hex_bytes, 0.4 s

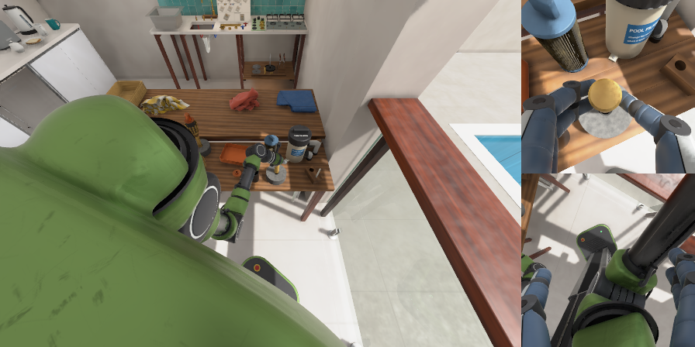R 311 129 -106, 6 100 4, 53 0 -85, 126, tips 0 -75 146, 12 74 147, -12 74 147. L 101 787 604, 27 77 58, 89 3 -46, 20, tips 0 17 145, 12 -19 146, -12 -21 146. Base. Head 40 57. Camera 1722, 0 84 54, 100 0 0

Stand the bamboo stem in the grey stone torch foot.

7FC8027FF80080080000080080080080080080080080080070B80A9138037E8802F52800800800800800800800800800800800800800800
